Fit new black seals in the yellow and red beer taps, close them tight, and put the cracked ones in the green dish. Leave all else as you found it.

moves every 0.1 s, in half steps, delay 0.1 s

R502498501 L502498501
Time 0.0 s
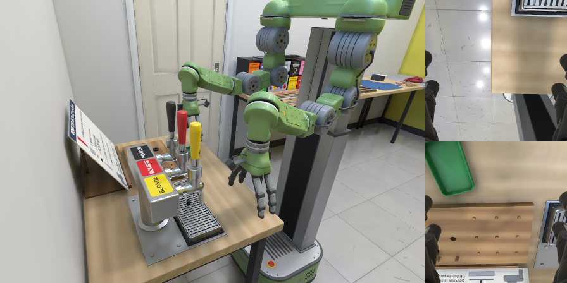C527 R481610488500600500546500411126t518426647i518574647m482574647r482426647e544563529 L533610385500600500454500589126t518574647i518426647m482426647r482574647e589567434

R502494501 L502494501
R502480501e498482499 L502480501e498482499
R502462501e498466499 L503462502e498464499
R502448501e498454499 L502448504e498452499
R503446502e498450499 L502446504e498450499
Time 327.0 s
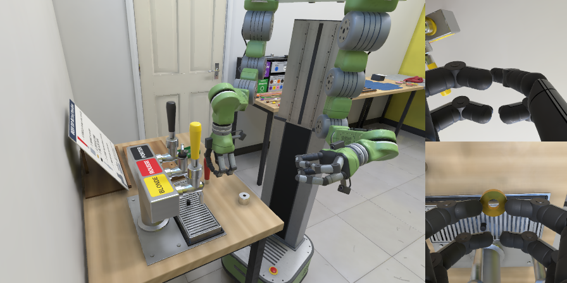C527 R509610417500600499546499411020t518480631i518516631m482511630r482489630e536562489 L555578363409516461532466412000t500500646i518489608m482489608r482511608e619587462

R432384499t500503499
R425388495i500495498m500499500r500501500
R422398484t500504498i500494497m500498499r500502499e453410459 Le499500498
R419410474
R426426471
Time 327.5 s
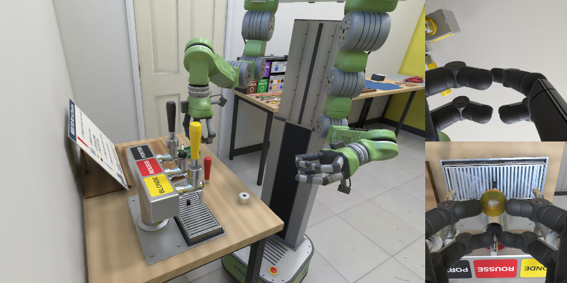C527 R489580413500600500546500411020t518480632i518516631m482510629r482490629e524539479 L555578364409516461532466412000t500500646i518489608m482489608r482511608e619587462

R439442470i500495498r500499500
R454458476t500503498m500501500
R469472484i500496498
R484484493m500501501
R494492499i500495498
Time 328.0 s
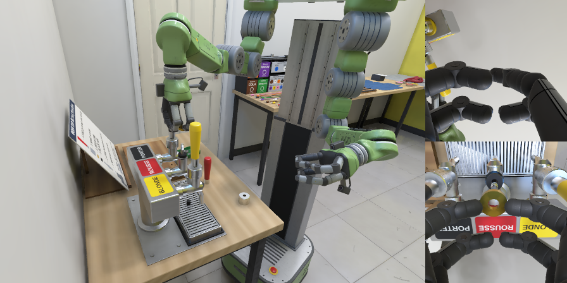C527 R477570407500600500546500411020t518480631i518516631m482511629r482489629e516529471 L555578363409516461532466412000t500500646i518489608m482489608r482511608e619586463

Rt500504498m500499500r500501500
hold
hold
Rt500503499m500501500
R503502503r500499501
R503516503t500502499i500496498
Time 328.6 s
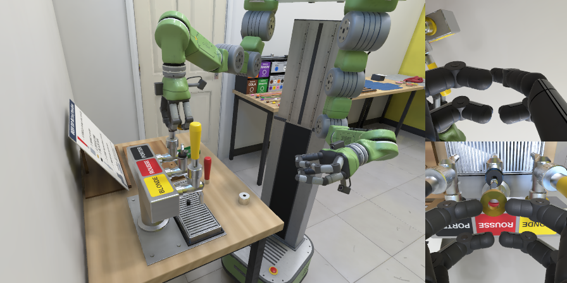C527 R477570407500600500546500411020t518480631i518516632m482511629r482490629e516529471 L555578363409516461532466412000t500500646i518489608m482489608r482511608e619586463

R503530503
R501540504r500499500
R500540503
R501536504m500501501
R501526504
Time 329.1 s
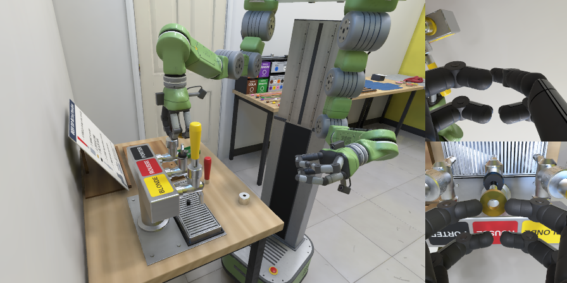C527 R477579407500600500546500411020t518480632i518516631m482511630r482489630e516535471 L555578363409516461532466412000t500500646i518489608m482489608r482511608e619586463

Rt500503499i500496498m500499500
Rr500501500
R501498502
hold
Rm500501500r500499500
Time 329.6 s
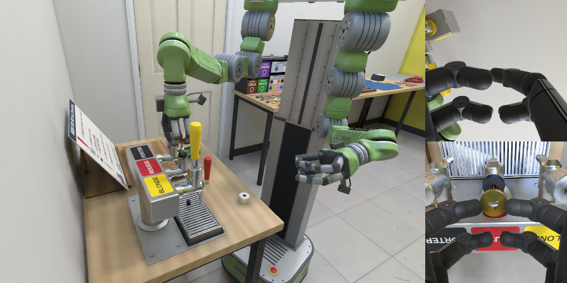C527 R478581407500600500546500411020t518480632i518516631m482511630r482489630e516537472 L555578363409516461532466412000t500500646i518489608m482489608r482511608e619586463

R500500503
R499504506
R499508506i500497498
R501510504i500496498
R501512504r500501500
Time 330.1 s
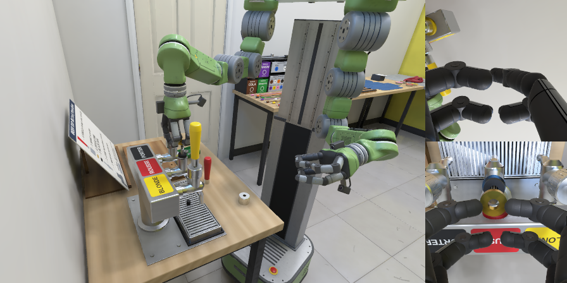C527 R477583407500600500546500411020t518480632i518516631m482512630r482488630e516538472 L555578363409516461532466412000t500500646i518489608m482489608r482511608e619587463

R503514503t500503498i500495498m500499500
R500516503
R500520503
R500524503
R503526503i500496498
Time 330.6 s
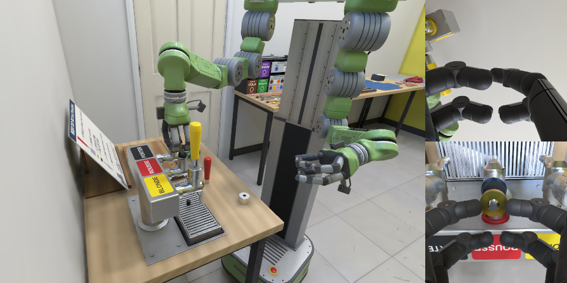C527 R477587407500600500546500411020t518480632i518516631m482511630r482489630e517540472 L555578363409516461532466412000t500500646i518489608m482489608r482511608e619586463

R503522503m500501500r500499500
R501512504t500502499
R500502503
hold
Rt500503498i500495497m500499499r500501499
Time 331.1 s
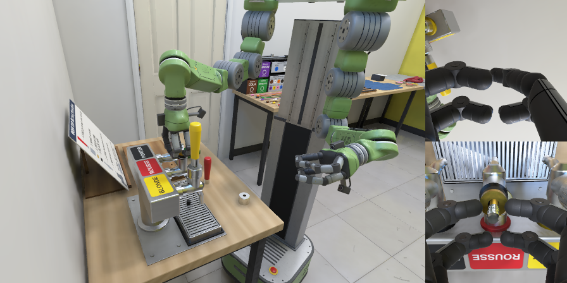C527 R477591408500600500546500411020t518480632i518516631m482512630r482488630e517543473 L555578363409516461532466412000t500500646i518489608m482489608r482511608e619586463

Rt500503499i500496498
Rt500501500i500499500m500499500r500501500
Rt500499500i500501500m500501501r500499501
Ri500502500m500502501r500498501
Rt500497500i500503500m500503500r500497500
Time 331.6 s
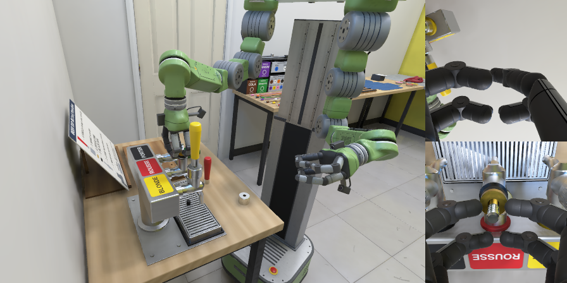C527 R477591407500600500546500411020t518480632i518516631m482511630r482489630e517543473 L555578363409516461532466412000t500500646i518489608m482489608r482511608e619586463

Rt500495499i500506499m500510500r500490500
Rt500495499i500507499m500512500r500488500
Rt500498499
hold
hold
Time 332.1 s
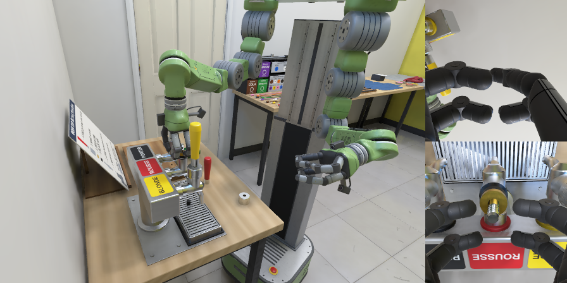C527 R477591407500600500546500411033t518475631i518524630m482524630r482476630e517543473 L555578363409516461532466412000t500500646i518489608m482489608r482511608e619586463

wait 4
R500494503
R501484504
R501472504
R503456503
R504444505
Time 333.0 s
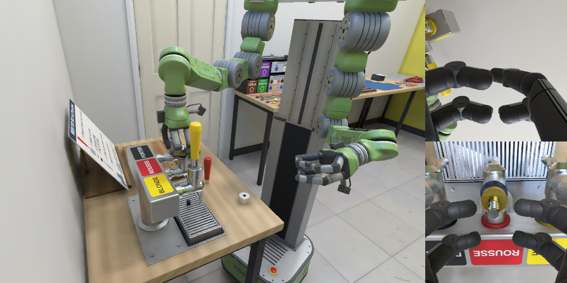C527 R477589408500600500546500411033t518475631i518524630m482524630r482476630e517542473 L555578363409516461532466412000t500500646i518489608m482489608r482511608e619586463

R523446515
R547464528
R577492545e548510546 Le499500496
R597518554e561522561 Le499500496
R606548552e565540566
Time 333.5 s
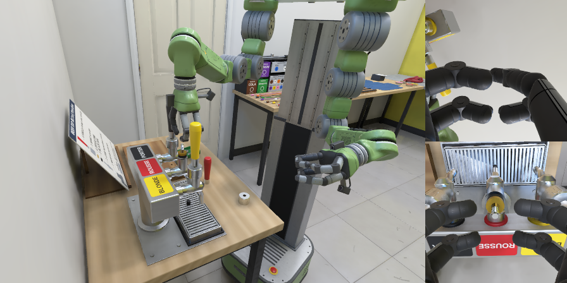C527 R486579412500600499546500411033t518475631i518524630m482524630r482476630e522539477 L555579363409516461532466412000t500500646i518489608m482489608r482511608e619587463

R604570544e557558556 Le500500497
R595588530
R586600519
R580608512
R575608508
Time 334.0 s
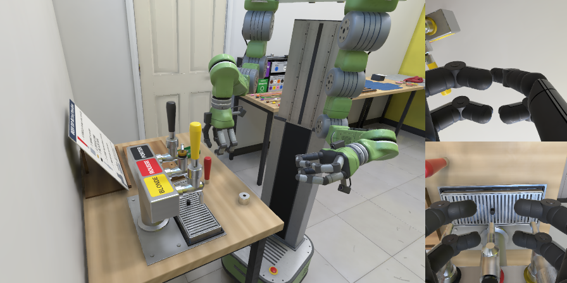C527 R513600422499600500546500411033t518475631i518524630m482524630r482476630e539557493 L555578364409516461532466412000t500500646i518489608m482489608r482511608e619587462

R569604508
R565598509
R555582509
R545564510
R530544508
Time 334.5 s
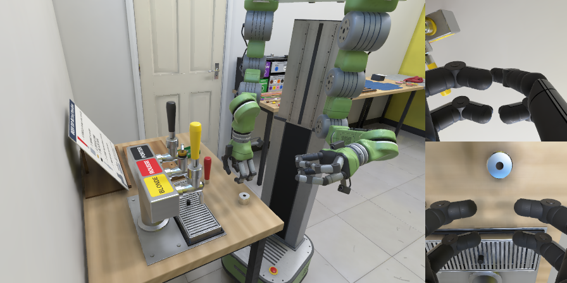C527 R528623423500600501546501411033t518475631i518524630m482524630r482476630e544568498 L555578363409516461532466412000t500500646i518489608m482489608r482511608e619587462

R519528507
R509512505
hold
hold
hold
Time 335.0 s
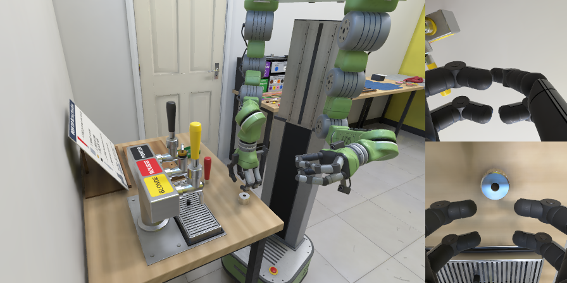C527 R533630424500600500546500411033t518475631i518524630m482524630r482476630e545571500 L555578363409516461532466412000t500500646i518489608m482489608r482511608e619587462

Rt500499502i500502502m500502502r500498502
Rt500489511i500512511m500512511r500488511
Rt500473516i500530517m500530517r500470517
Rt500459513i500537514m500537514r500463514
Rt500468505i500531505m500531505r500469505
Rt500479499i500521499m500521499r500479499
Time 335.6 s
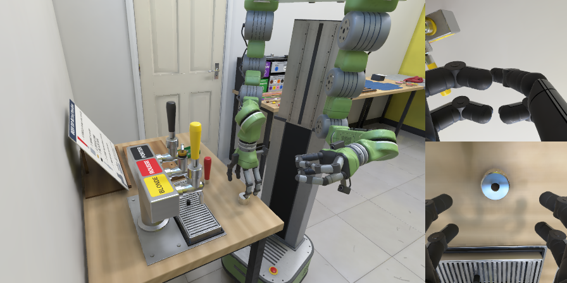C527 R533630424500600500546500411103t519440648i518559648m482559648r482441648e545571500 L555578363409516461532466412000t500500646i518489608m482489608r482511608e619587462

hold
hold
Rm500502500r500498500
Rt500501500i500499500m500499500r500501500
R501500502t500511500i500494500m500493500r500507500
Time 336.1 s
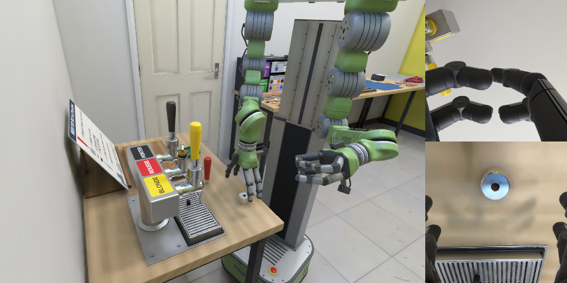C527 R533630424500600500546500411126t519426646i518573647m482574646r482426646e545571500 L555578363409516461532466412000t500500646i518489608m482489608r482511608e619587462

R501504502t500513500i500488500m500488500r500512500
R500506503t500511500i500488500m500488500r500512500
R500506503t500507500i500489500m500488500r500511500
R498506501t500505500i500489500m500488500r500512500
R498506501t500504500i500489500m500488500r500512500
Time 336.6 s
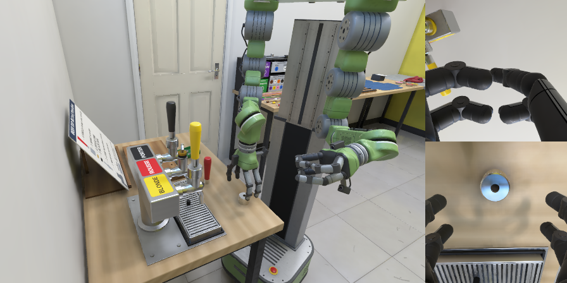C527 R533631424500600500546500411100t519442647i518558647m482557647r482443647e545571500 L555578363409516461532466412000t500500646i518489608m482489608r482511608e619587462

R500506503t500505500i500489500m500488500r500512500
R500506503t500507500i500489500m500488500r500512500
R500506503t500508500i500489500m500488500r500512500
R500506503t500509500i500488500m500488500r500512500
R500506503t500509500i500490500m500495500r500505500
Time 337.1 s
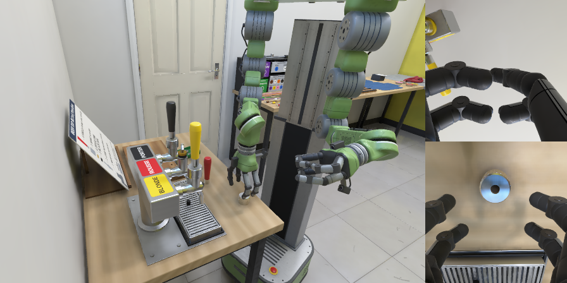C527 R533633424500600500546500411073t519452647i518541647m482539647r482461647e545571500 L555578363409516461532466412000t500500646i518489608m482489608r482511608e619587462

R501506502t500509500i500495500m500495500r500505500
R501506502t500510500i500496500
R500506503t500501499i500496499m500496499r500504499
R500506503t500504499i500490498m500490498r500510498
R500506503t500504500i500499500m500499500r500501500
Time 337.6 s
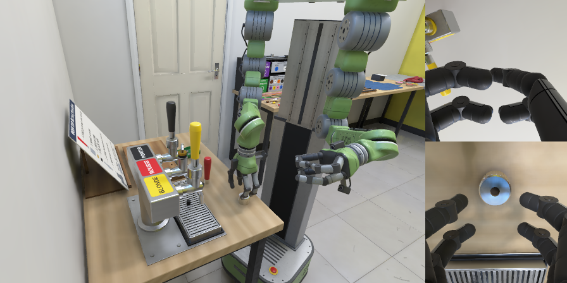C527 R533635424500600500546500411052t519463646i518531646m482531646r482468646e545572500 L555578363409516461532466412000t500500646i518489608m482489608r482511608e619587462

R500506503t500505500i500497500m500497500r500503500
R500506503i500504501m500505501r500496501
R500506503t500501500
R500506503
R500506503i500502500m500501500
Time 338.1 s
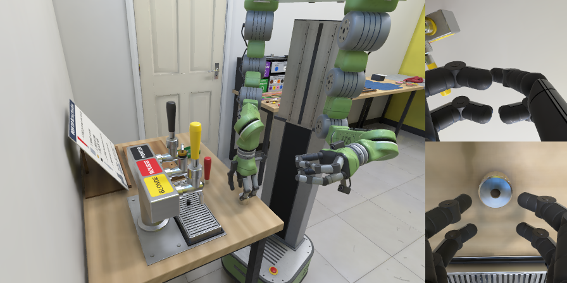C527 R533637424500600500546500411047t519468646i518531647m482531646r482469647e545572500 L555578363409516461532466412000t500500646i518489608m482489608r482511608e619587462

R500506503r500499500
R500506503
R500506503
R500506503
R500508503
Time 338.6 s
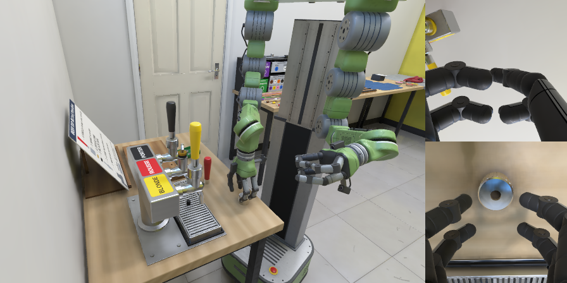C527 R533639424500600500546500411048t519468646i518532647m482532646r482468647e545573500 L555578363409516461532466412000t500500646i518489608m482489608r482511608e619587462

R500514503
R501520502
R501524502
R500522500
R500516503
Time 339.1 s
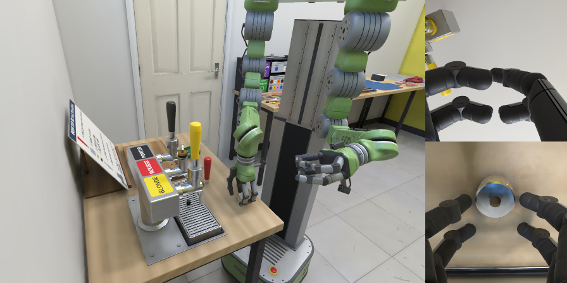C527 R533644424500600500546500411048t519468646i518532647m482532646r482468647e545574500 L555578363409516461532466412000t500500646i518489608m482489608r482511608e619587462

hold
R500500503
hold
Ri500499500
Rt500503500i500495499m500495499r500505499
Rt500512497i500482495m500482495r500518495
Rt500504499i500494499m500494499r500506499
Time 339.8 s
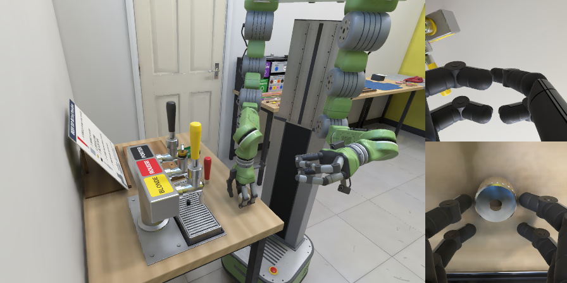C527 R533645424500600500546500411046t519469646i518531646m482531646r482469646e545574500 L555578363409516461532466412000t500500646i518489608m482489608r482511608e619587462

Rt500498501i500502501m500502501r500498501
Rm500502503r500498503
R500500503m500498502r500502502
hold
Rm500495500r500505500
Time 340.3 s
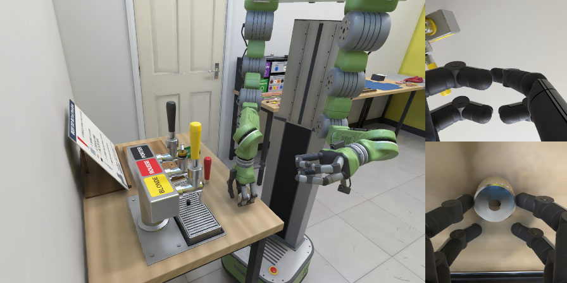C527 R533645424500600500546500411042t519470647i518528646m482524647r482476647e545574500 L555578363409516461532466412000t500500646i518489608m482489608r482511608e619587462

Rt500507498i500491498m500491497r500509497
Rt500518494i500475492m500477490r500523490
Rt500501500i500501500m500499500r500501500
Rt500509498i500487496m500493498r500508498
Rt500520493i500472489m500484492r500516492
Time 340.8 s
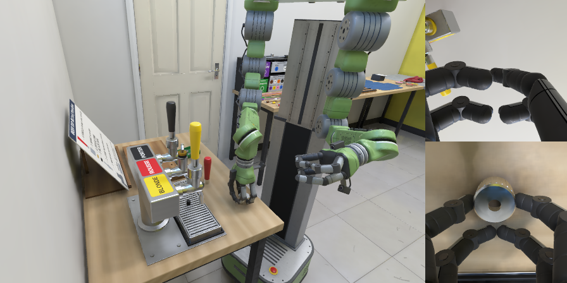C527 R533645424500600500546500411036t519473646i518525646m482508642r482492642e545574500 L555578363409516461532466412000t500500646i518489608m482489608r482511608e619587462

Rt500528488i500461481m500471482r500529482
R501490502t500527489i500462482m500476485r500524485
R501476502t500528488i500461481m500476485r500524485
R501466502m500476486
R500464503
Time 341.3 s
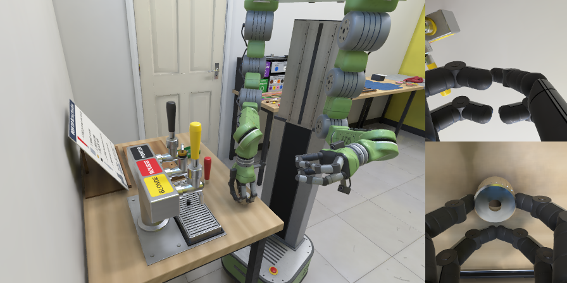C527 R533642424500600500546500411034t519474646i518524646m482505641r482495641e545574500 L555578363409516461532466412000t500500646i518489608m482489608r482511608e619587462

R500468503
R500474503
R500484503
hold
hold
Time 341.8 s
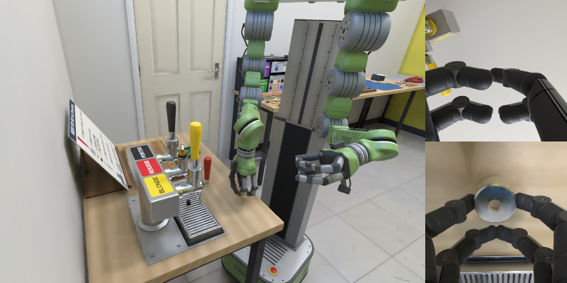C527 R533637424500600500546500411034t519475646i518524646m482505641r482495641e545573500 L555578363409516461532466412000t500500646i518489608m482489608r482511608e619587462

R500496500500496500500
R499484498500484500500
R496470493500466500500
R493452488500446500500
R489438483500428500500
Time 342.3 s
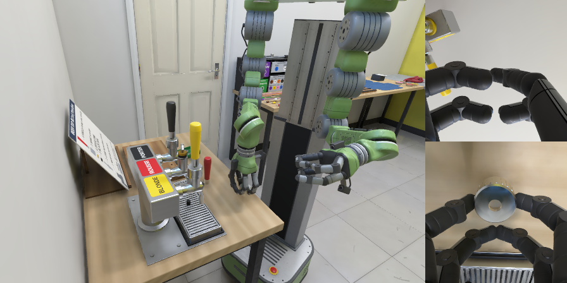C527 R532634423500600500556500417034t519475646i518524646m482505641r482495641e545571499 L555578363409516461532466412000t500500646i518489608m482489608r482511608e619587462

R484424477500410500500
R481416474500398500500
R478410474500390500500e489440465 Le502500499
R478412477500388500500e487434466 Le499500498
R475412479500388500500
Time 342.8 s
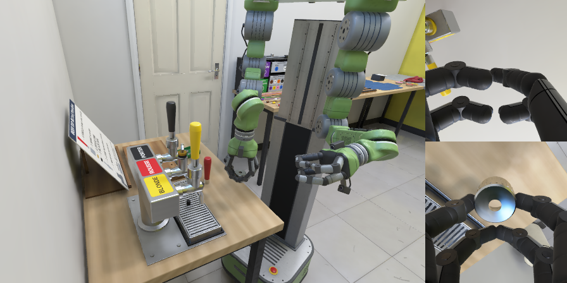C527 R528615417500600500599500483034t519475646i518524646m482505641r482495641e543561492 L555579363409516461532466412000t500500646i518489608m482489608r482511608e619587462

R473412483501388502500
R470412486501386502500
R465414490500386500500
R460416492500388500500
R454418494500388500500
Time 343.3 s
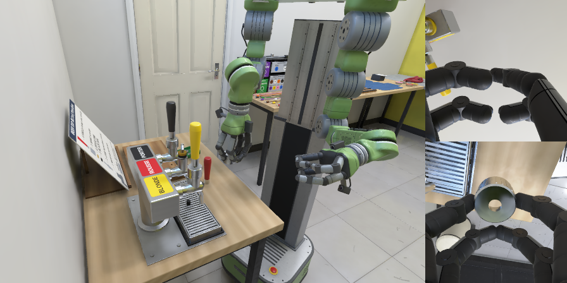C527 R521593412500600500568500574034t519475646i518524646m482505641r482495641e539544486 L555578363409516461532466412000t500500646i518489608m482489608r482511608e619587462

R448422497500386500500e474442478
R439426499501386502500e471452477 Le500500500
R427434503501388502500e465462477
R417446507500390500500e456468479
R411466512500396500500e456474487 Le500500500
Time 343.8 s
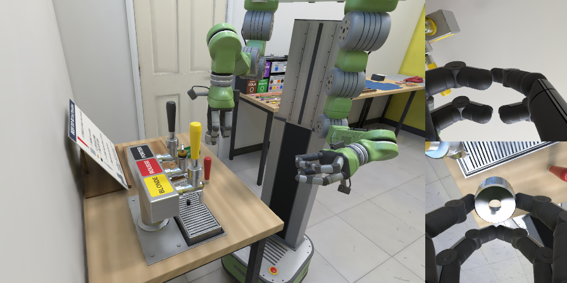C527 R506574410500600500475500597034t519475646i518524646m482505641r482495641e532530481 L555579363409516461532466412000t500500646i518489608m482489608r482511608e619586463

R412488516500404500500e458484493
R424508519498418501500e466498500
R442518517498434501500e474510503
R465526514498452501500e483518501 Le500504497
R482528510498470501500
